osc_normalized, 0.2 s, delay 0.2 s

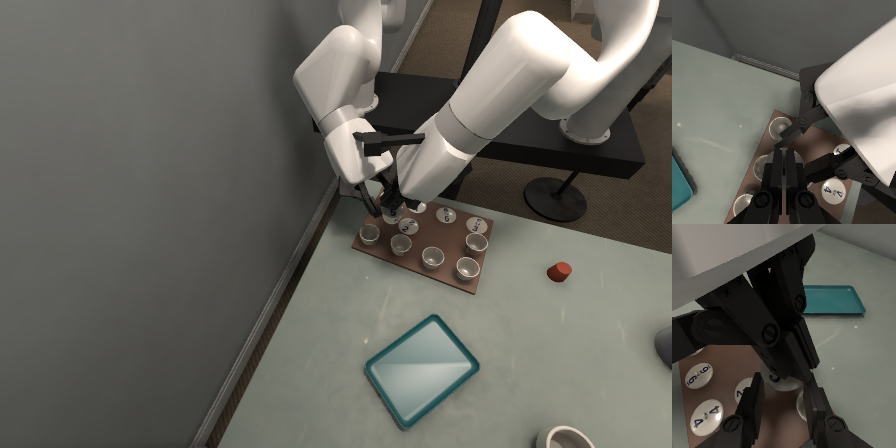R 580 -149 106, 54 64 -54, 77 -64 0, 36. L 600 -125 146, 13 -46 -88, -97 -25 -1, 3. Camera 943 -96 560, -52 -22 -82, -29 95 -7

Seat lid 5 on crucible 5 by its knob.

[0.000, 0.000, 0.000, 0.000, 0.000, 0.000, 0.33, 0.000, 0.000, 0.003, 0.000, 0.000, 0.000, 0.59]
